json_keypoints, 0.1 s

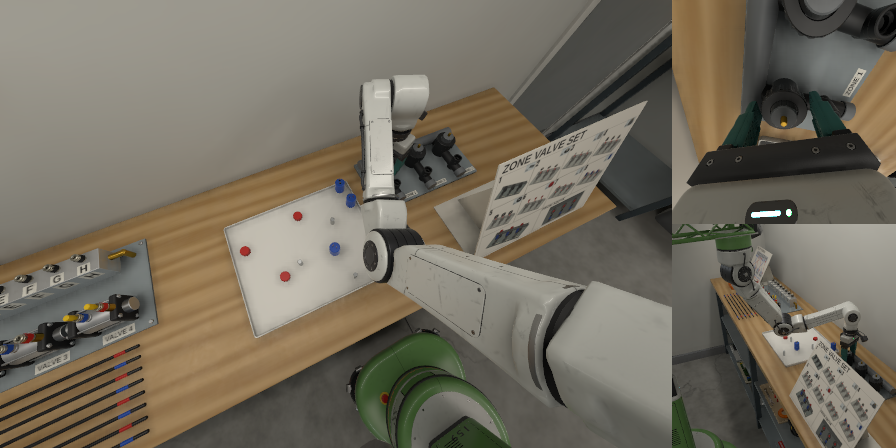R 798 -166 67, 0 0 -100, -93 -37 0, 68. Base. Head -28 68. Camera 493 168 629, 33 -18 -93, -47 -88 0
{"arm": {"points": [798.5, -166.5, 187.1, 839.1, -150.4, 67.0, 757.4, -182.6, 67.2]}, "base": [0.0, 0.0, 0.000], "head": [-0.490, 1.187]}

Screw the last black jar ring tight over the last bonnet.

{"arm": {"points": [798.4, -166.5, 186.6, 836.7, -151.0, 66.6, 759.7, -181.4, 66.6]}, "head": [-0.490, 1.185]}
